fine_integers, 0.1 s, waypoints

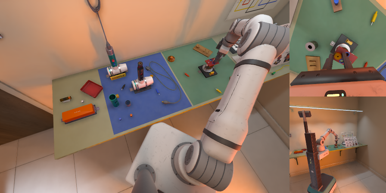R 755 28 107, 0 0 -100, -100 8 0, 30. Base. Head 28 63. Camera -20 179 739, 40 21 -89, 47 -88 0
75501,2758,10664,-21329,23016,-31,3008,0,0,0,4845,10989

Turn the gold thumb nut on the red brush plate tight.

75485,2755,10665,-21316,23034,-21,2853,-9,4,-4,4877,10989
